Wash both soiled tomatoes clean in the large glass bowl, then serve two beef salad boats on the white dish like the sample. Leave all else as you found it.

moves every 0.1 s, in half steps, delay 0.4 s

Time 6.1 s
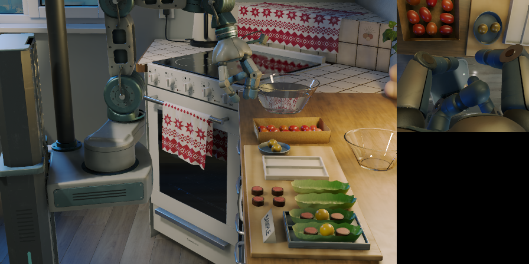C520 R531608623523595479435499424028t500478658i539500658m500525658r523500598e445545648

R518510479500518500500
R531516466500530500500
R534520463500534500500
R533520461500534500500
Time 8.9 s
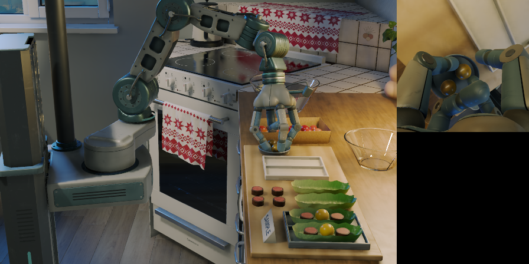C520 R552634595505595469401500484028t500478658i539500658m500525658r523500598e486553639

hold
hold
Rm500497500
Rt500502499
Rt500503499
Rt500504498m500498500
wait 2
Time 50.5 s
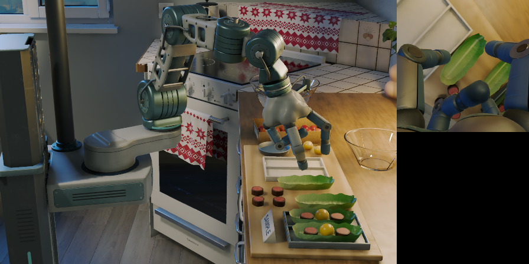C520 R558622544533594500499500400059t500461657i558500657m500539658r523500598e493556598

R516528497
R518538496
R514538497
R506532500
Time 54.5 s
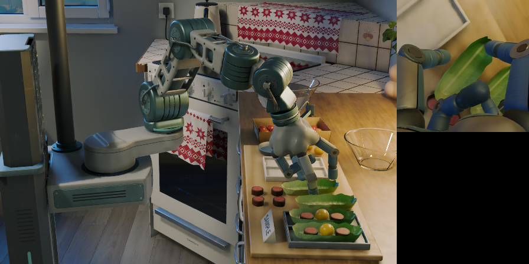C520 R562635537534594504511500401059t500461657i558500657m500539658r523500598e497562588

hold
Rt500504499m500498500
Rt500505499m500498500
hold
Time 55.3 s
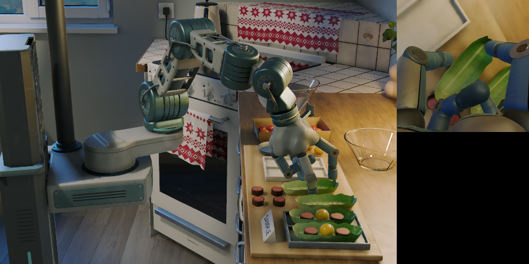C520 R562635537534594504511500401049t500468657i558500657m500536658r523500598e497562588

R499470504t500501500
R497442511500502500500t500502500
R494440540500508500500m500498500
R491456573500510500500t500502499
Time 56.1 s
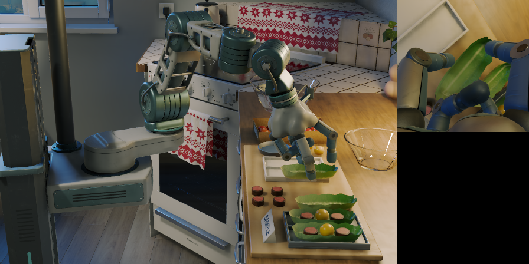C520 R561624545534594502507500400047t500470658i558500657m500535659r523500598e494557596

R486504583501510502500
R489502561500506500500
R495502529
hold
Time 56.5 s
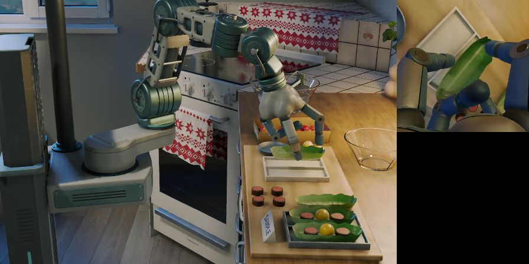C520 R557623567535594499498500400046t500470657i558500657m500535659r523500598e485551616

R502500499501500502500
hold
R501500502
R501504502
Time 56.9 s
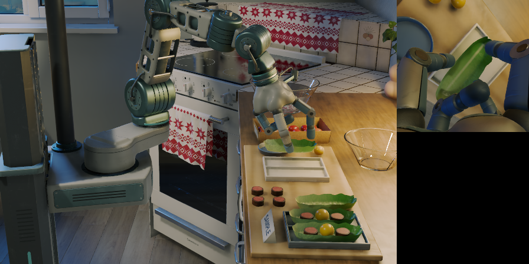C520 R556624575535594498495500400046t500470657i558500657m500535659r523500598e481550622

R511520501
R519536500
R516540499
R508532499e508512491
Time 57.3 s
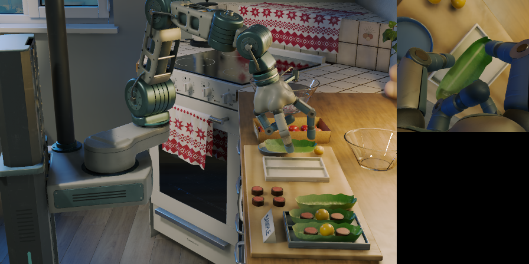C520 R556624575534594498495500400046t500470657i558500657m500535659r523500598e481550622

R500518500e499510496
hold
hold
Rt500499501
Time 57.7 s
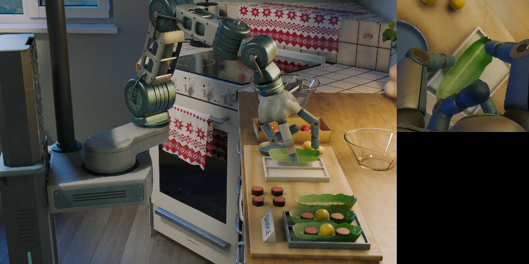C520 R559631575534594498495500400046t500470657i558500657m500535659r523500598e484552620

Rt500498501
Rt500497499m500503500
Rt500498499m500502500
Rt500498499
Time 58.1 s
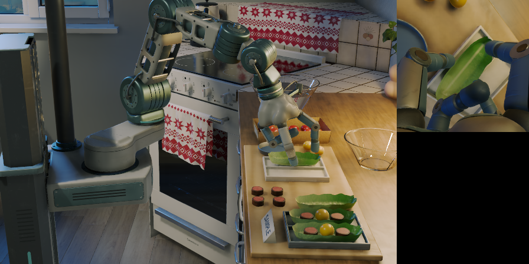C520 R559632575534594498495500400046t500470657i558500657m500535659r523500598e484552620

Rt500496500m500502500
hold
hold
Rm500502499
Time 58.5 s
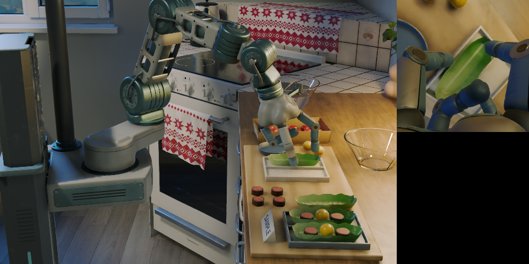C520 R559632575534594498495500400051t500467657i558500657m500537659r523500598e484552620

hold
hold
hold
R500468494m500500499
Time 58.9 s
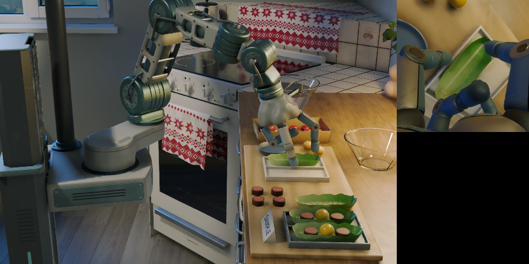C520 R559632575534594498495500400056t500464657i558500657m500538659r523500598e484552620

R502440482500498500500
R504442448
R504464412501496497500t500500501
R503486389501494497500
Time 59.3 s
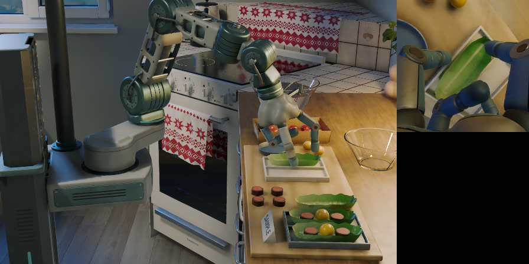C520 R559630575534594498495500400057t500464657i558500657m500539658r523500598e483552620

R504498385
R504504387499496498500
R504504387501496497500
R502504386501496497500
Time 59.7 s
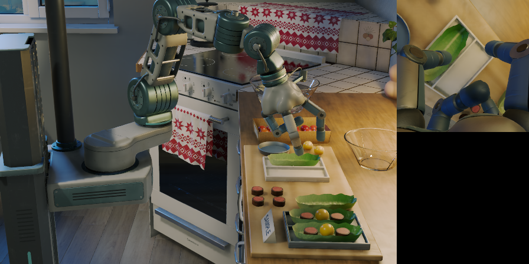C520 R560621562535594499497500400057t500463657i558500657m500539657r523500598e487552614

R503504389499496498500
R504504410e517528408
R501502434499498498500
R499500465
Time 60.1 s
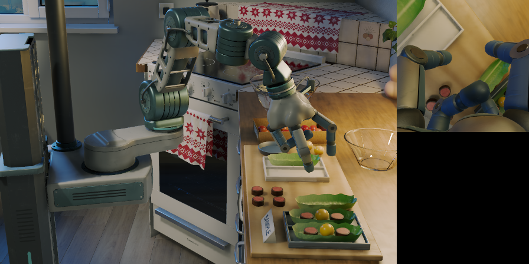C520 R561622534535594500501500400057t500463658i558500657m500539657r523500598e496558588

hold
hold
hold
R516516499
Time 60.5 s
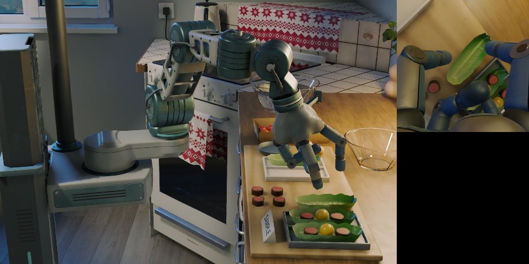C520 R561622519536593501502500400057t500463658i558500657m500539657r523500598e498562573

R534532499500498500500
R540544499
R533546497500498500500
R518540498
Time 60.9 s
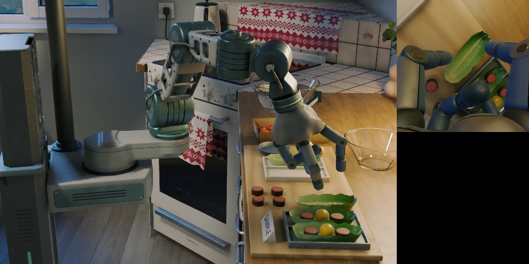C520 R562623519536593501502500400057t500463658i558500657m500539657r523500598e499563572

R508530499
R500516500
hold
R500500500
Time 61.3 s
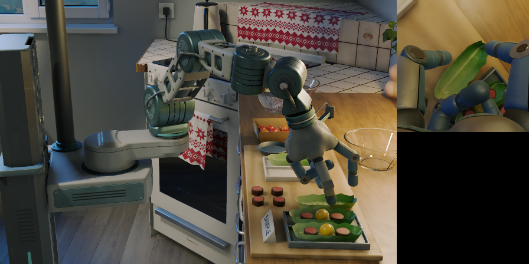C520 R569633519536593502504500400057t500463658i558500657m500539657r523500598e503568571

hold
hold
R500500500
Rt500503500m500498500
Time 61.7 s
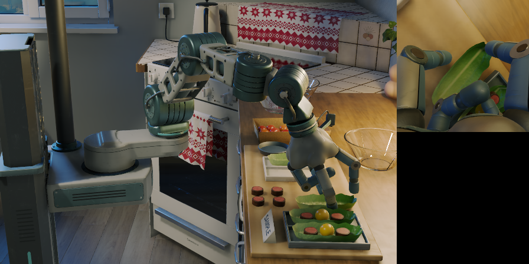C520 R569635519536593502504500400057t500463658i558500657m500539657r523500598e503568571

hold
Rt500504500
Rt500504500m500498501
Rt500504500
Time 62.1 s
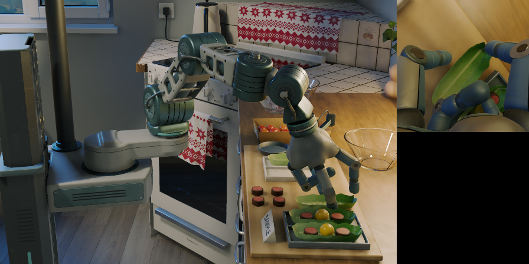C520 R569635519536593501504500400056t500464658i558500657m500539657r523500598e503568572

Rt500504499
Rm500498500
Rt500503499m500498500
Rt500504500
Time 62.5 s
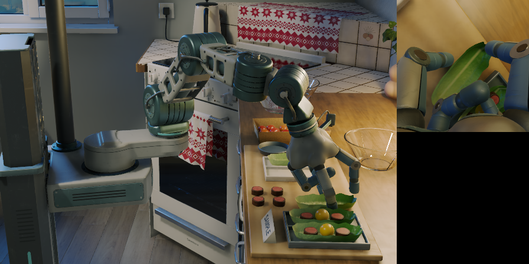C520 R569635519536593501504500400049t500469658i558500657m500537658r523500598e503568572

Rt500503500
Rm500498500
hold
Rt500501500
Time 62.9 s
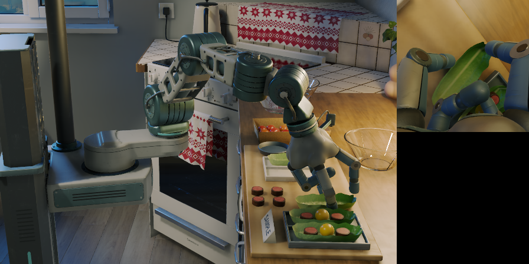C520 R569635519536593501504500400046t500471657i558500657m500537659r523500598e503568572

R499484503
R497452505
R492438528499502498500
R482448561500506500500
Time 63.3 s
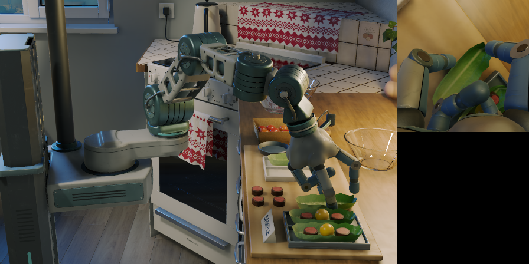C520 R569635519536593501504500400046t500472658i558500657m500537659r523500598e503568572

R474466593500506500500e472468592
R470486605500506500500
R468502606500506500500
R468506606501506502500
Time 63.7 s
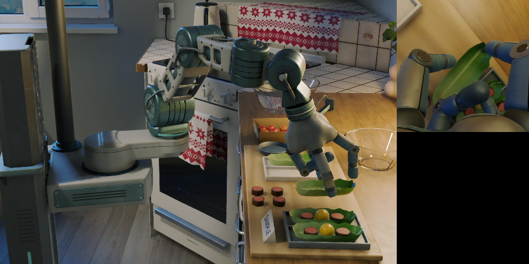C520 R567624525537593500502500400046t500472658i558500657m500537659r523500598e501562578

R472504594501506502500
R478502573501504502500
R486502547501502502500
R494500521
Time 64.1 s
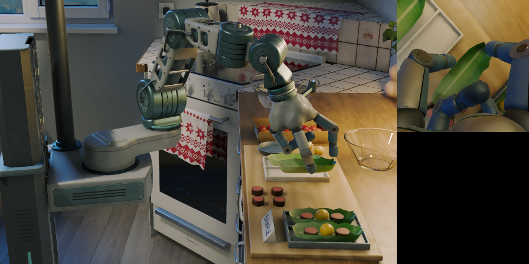C520 R561623548537593499497500400046t500472658i558500657m500537659r523500598e491556601

R499500504
hold
hold
R512518498
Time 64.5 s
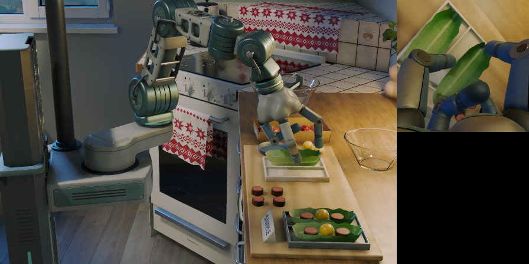C520 R557623559537593498495500400046t500472658i558500657m500537659r523500598e486553611

R520538497
R518542498
R508532499
R501516502
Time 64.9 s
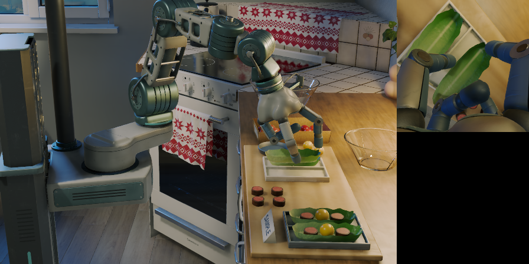C520 R558625559536593498495500400046t500472658i558500657m500537659r523500598e487553610

hold
R500500500
hold
Rt500497499m500503500
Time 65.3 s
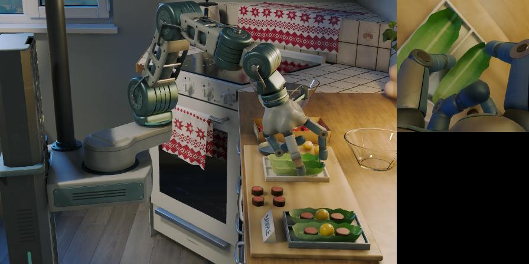C520 R560632558536593498495500400046t500472658i558500657m500537659r523500598e489555609

Rt500498499
Rt500498499m500502500
Rt500497500m500502499
Rt500499500
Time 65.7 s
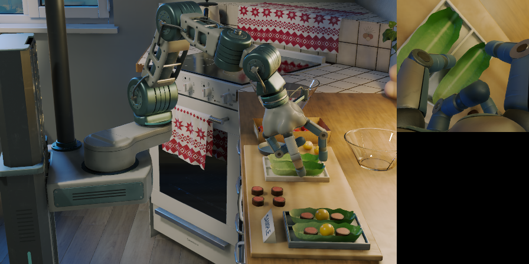C520 R560632558536593498495500400046t500472658i558500657m500537659r523500598e489555609

hold
Rm500502499
hold
Rt500501500
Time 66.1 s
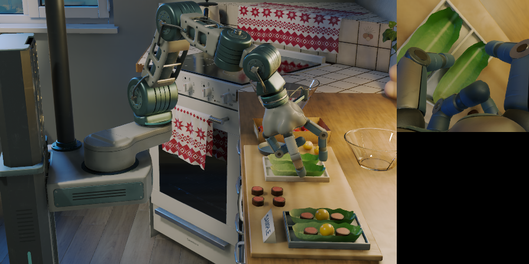C520 R560632558536593498495500400053t500468657i558500657m500540658r523500598e489555609

Rm500502500
hold
hold
R497476499500504500500
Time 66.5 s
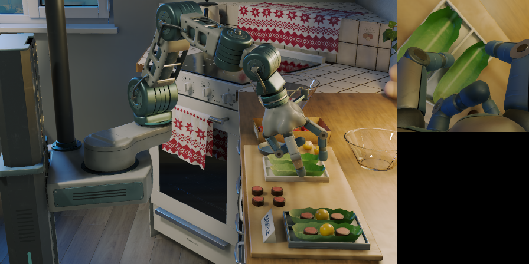C520 R560632558536593498495500400054t500469657i558500657m500541658r523500598e489555609

R496452495500510500500
R490452491500520500500
R487466485501530502500
R481478481501536502500e492498513
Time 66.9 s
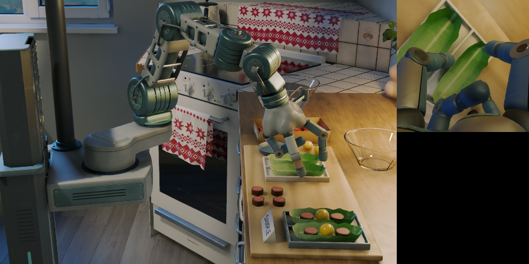C520 R560632558536593498495500400054t500470657i558500657m500543658r523500598e489555609

R477486476501536502500e492502509
R475494475501536502500
R476498472501536502500
R476502472501536502500
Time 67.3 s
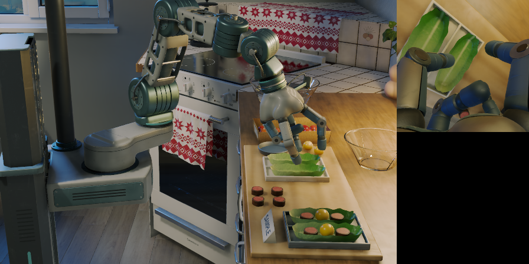C520 R558623556535593492478500403054t500470657i558500657m500543658r523500598e487552612

R476502472501536502500
R474502473501536502500
R474502473501536502500
R477502474501536502500
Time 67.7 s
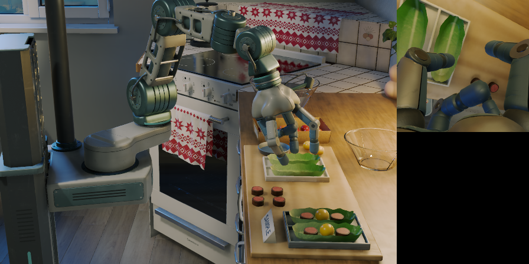C520 R553621550531594484452501412054t500470657i558500657m500543658r523500598e486552614

R477504474501536504500
R476504472501532504500
R477502474501526502500
R487500485498514501500
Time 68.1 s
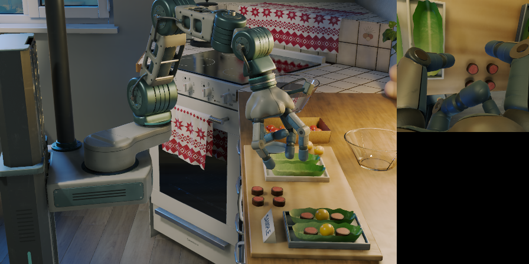C520 R547622543524594477428501430054t500470657i558500657m500543658r523500598e486552614

R496500495
R500500500500500500500
hold
hold
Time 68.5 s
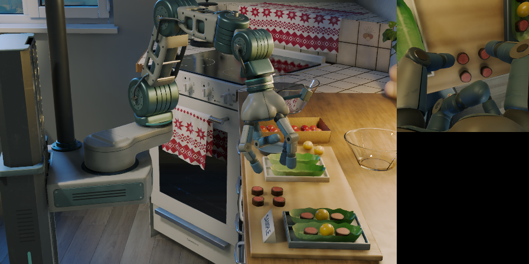C520 R542623538518595474416500445054t500470657i558500657m500543658r523500598e487553613

Rm500490500
Rm500491501
Rm500491501
Rm500490500
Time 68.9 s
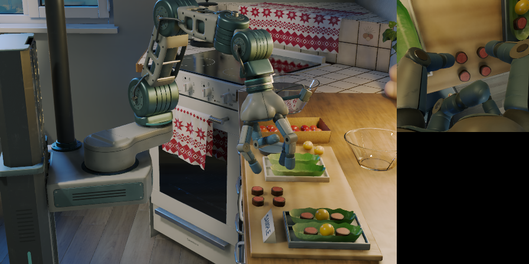C520 R542623538518595474416500445054t500470657i558500657m500543658r523500598e487553612

Rm500491499
hold
hold
hold
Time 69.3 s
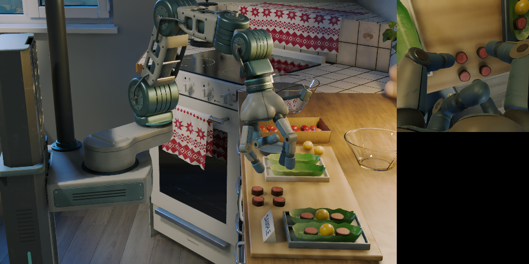C520 R542623538518595474416500445044t500470657i558500657m500533659r523500598e487553612

hold
R506518492500490500500
R509538484500482500500
R508548480500482500500
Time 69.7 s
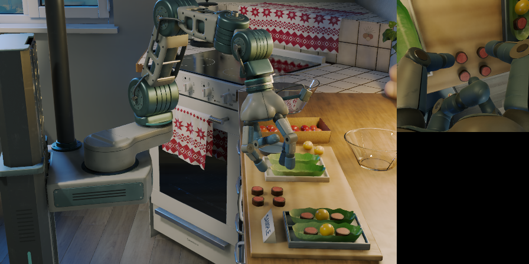C520 R542623538518595474416500445038t500470657i558500657m500526658r523500598e487553612

R506546485500486500500
R502540493500492500500
R501530496
R500516500
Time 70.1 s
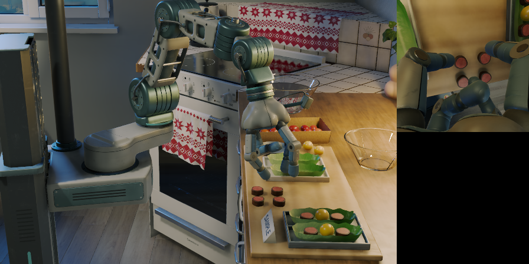C520 R544629535520595475422500437038t500470657i558500657m500526658r523500598e489554609

hold
hold
hold
Rt500504501m500497500
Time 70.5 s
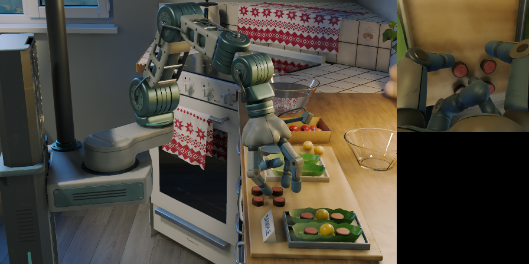C520 R544635534521595476424500435038t500470657i558500657m500526658r523500598e490555607

hold
Rt500504501
Rt500506499m500497500
Rt500505499m500497500
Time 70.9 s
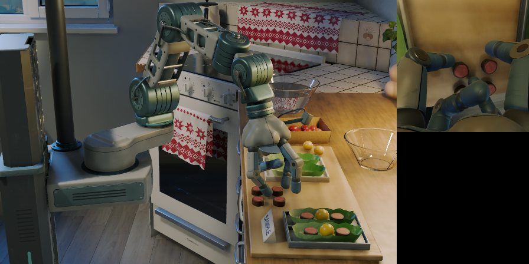C520 R544636534521595476424500435038t500470657i558500657m500526658r523500598e490556607

hold
Rt500501500m500497500
Rm500497500
hold
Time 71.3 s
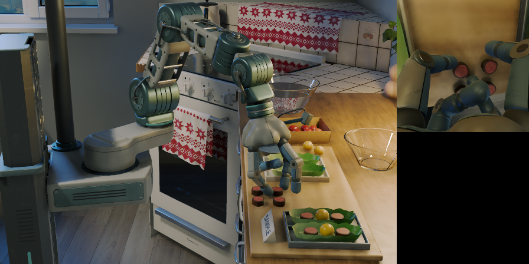C520 R544636534521595476424500435027t500477657i558500657m500522658r523500598e490555607

Rt500501500m500497500
Rt500502500
Rt500503500m500497500
R500496500
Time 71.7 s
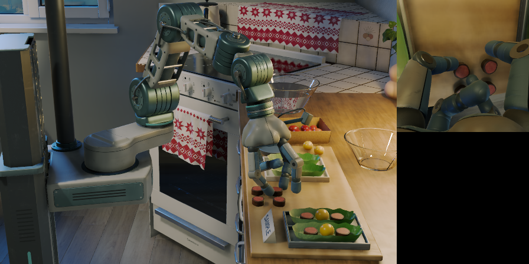C520 R544636534521595476424500435024t500477658i558500657m500520658r523500598e490555607

R503472501500502500500t500503499m500497500
R504448505499506498500t500503498m500497500
R510440524501518496500
R521448544504530492500
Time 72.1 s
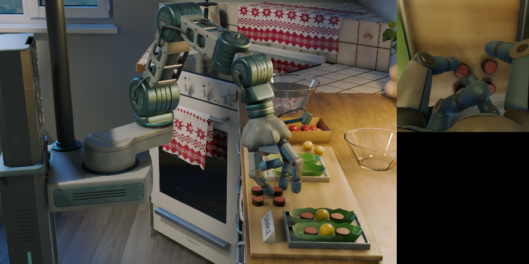C520 R544635535521595476424500435023t500478658i558500657m500520659r523500598e490555607

R531470561503534491500
R534490571503534491500
R534500575504534492500t500497501
R536502575504534492500t500497501e500506538
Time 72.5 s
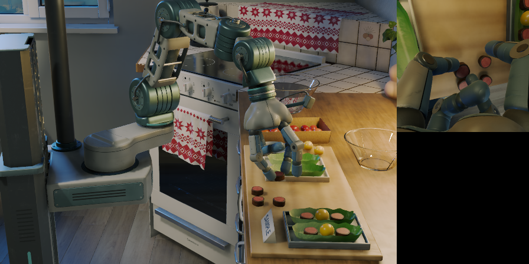C520 R546624539521594474417503445022t500480657i558500657m500521660r523500598e488553612

R535502573504536492500
R536502575504536492500
R537504574503534491500
R535504573501532491500
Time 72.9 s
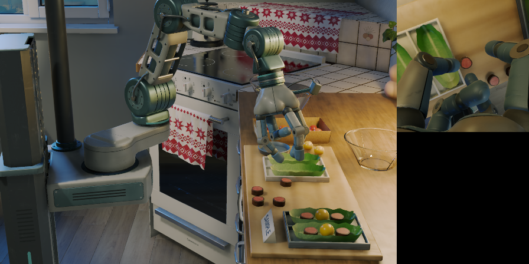C520 R554623555520594472406510468020t500479657i558500657m500517659r523500598e487552621

R528502564502526493500
R525502551503518497500
R515502525502510499500
R505500509
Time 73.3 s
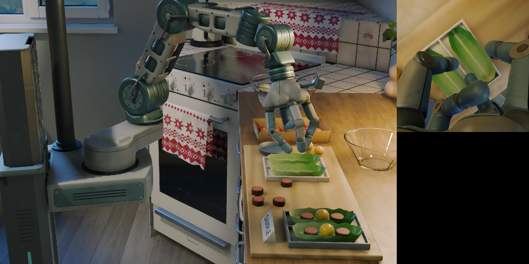C520 R561623571519593469402517493020t500478657i558500657m500517659r523500598e489553628

hold
hold
R490500476499500504500
R478500453499500509500
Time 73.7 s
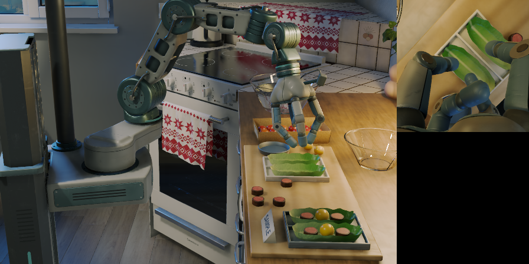C520 R564624578517593468402519502020t500478657i558500657m500517659r523500598e491554631

R471498434500502513500
R467498427501504516500
R466498423502504518500
R469498426501502516500
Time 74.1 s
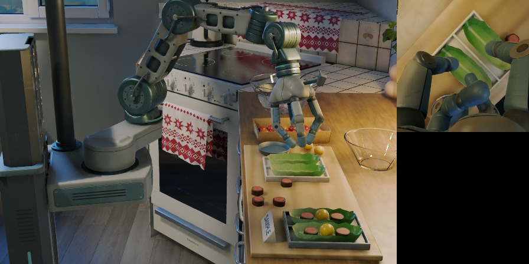C520 R563624574515593468401517502020t500478657i558500657m500517659r523500598e491554630

R473498439500502513500
R482498458501502508500
R489500479
R495500491
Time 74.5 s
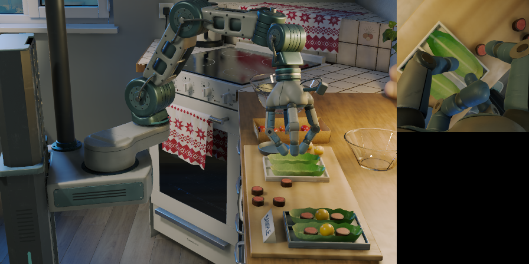C520 R556623559504595468400505504020t500478657i558500657m500517659r523500598e497555623

R500500500498500501500
hold
R500500500
Rt500492500m500507499
